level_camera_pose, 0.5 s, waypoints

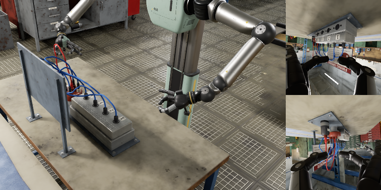R -456 802 1679, 27 41 -87, 95 0 30, 26, tips 0 -23 129, 23 102 129, 0 21 131, -23 102 129. L 115 793 1139, -91 40 10, -11 1 -99, 21, tips 0 20 129, 23 -101 131, 0 -18 131, -23 -102 129. Base. Camera 1838, 3 54 84, 100 -5 0
R386700670527541413595500530026t500500500i500500500m500500500r500500500 L529698535409540510489501401021t500500500i500500500m500500500r500500500 B500500500

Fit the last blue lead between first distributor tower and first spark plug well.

done
